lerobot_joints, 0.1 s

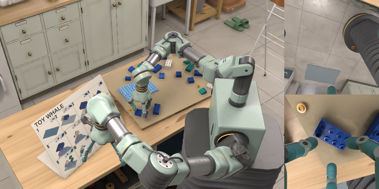R joints 90 54 -95 120 -125 103 46, 421 -249 948, -1 0 -100, -98 20 1, 50, tips 0 -33 147, 29 17 146, -29 17 146. L joints 123 36 -103 87 -107 123 -83, 508 220 1199, 0 0 -100, 0 -100 0, 142, tips 0 82 147, 71 -41 147, -71 -41 147. Torso joints 391. Base. Camera 300 1015 2253, 7 -73 -68, -99 -10 1
{"right_j1.pos": 89.7, "right_j2.pos": 53.5, "right_j3.pos": -95.3, "right_j4.pos": 120.4, "right_j5.pos": -124.9, "right_j6.pos": 102.8, "right_j7.pos": 46.3, "right_grip.pos": 35, "right_thumb_x.pos": 0.0, "right_thumb_y.pos": -32.8, "right_thumb_z.pos": 146.6, "right_index_x.pos": 28.6, "right_index_y.pos": 16.6, "right_index_z.pos": 146.4, "right_middle_x.pos": -28.6, "right_middle_y.pos": 16.6, "right_middle_z.pos": 146.4, "left_j1.pos": 123.2, "left_j2.pos": 36.4, "left_j3.pos": -102.6, "left_j4.pos": 86.6, "left_j5.pos": -106.8, "left_j6.pos": 123.0, "left_j7.pos": -83.3, "left_grip.pos": 100, "left_thumb_x.pos": 0.0, "left_thumb_y.pos": 82.0, "left_thumb_z.pos": 146.6, "left_index_x.pos": 71.1, "left_index_y.pos": -41.1, "left_index_z.pos": 146.5, "left_middle_x.pos": -71.1, "left_middle_y.pos": -41.0, "left_middle_z.pos": 146.5, "t1.pos": 390.5, "forward.pos": 0.0, "left.pos": 0.0, "turn_left.pos": 0.0}

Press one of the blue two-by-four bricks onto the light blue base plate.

{"right_j1.pos": 89.9, "right_j2.pos": 53.5, "right_j3.pos": -95.2, "right_j4.pos": 120.6, "right_j5.pos": -124.8, "right_j6.pos": 103.0, "right_j7.pos": 46.4, "right_grip.pos": 35, "right_thumb_x.pos": 0.0, "right_thumb_y.pos": -32.6, "right_thumb_z.pos": 146.6, "right_index_x.pos": 28.1, "right_index_y.pos": 16.8, "right_index_z.pos": 146.9, "right_middle_x.pos": -28.1, "right_middle_y.pos": 16.8, "right_middle_z.pos": 146.9, "left_j1.pos": 123.2, "left_j2.pos": 36.4, "left_j3.pos": -102.6, "left_j4.pos": 86.6, "left_j5.pos": -106.8, "left_j6.pos": 123.0, "left_j7.pos": -83.3, "left_grip.pos": 100, "left_thumb_x.pos": 0.0, "left_thumb_y.pos": 82.0, "left_thumb_z.pos": 146.6, "left_index_x.pos": 71.1, "left_index_y.pos": -41.1, "left_index_z.pos": 146.5, "left_middle_x.pos": -71.1, "left_middle_y.pos": -41.0, "left_middle_z.pos": 146.5, "t1.pos": 390.5, "forward.pos": 0.0, "left.pos": 0.0, "turn_left.pos": 0.0}
